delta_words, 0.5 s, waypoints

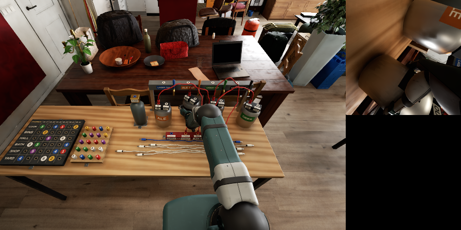R 129 854 791, 52 34 78, -85 14 51, 96, tips 19 -12 122, 23 115 119, 6 115 121. Base. Camera 949, 0 76 65, 100 0 0

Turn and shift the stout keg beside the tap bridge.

R left 1 up 8 near 9 tipaway 1 close 1t496542501i497465507m498477503 B500500500
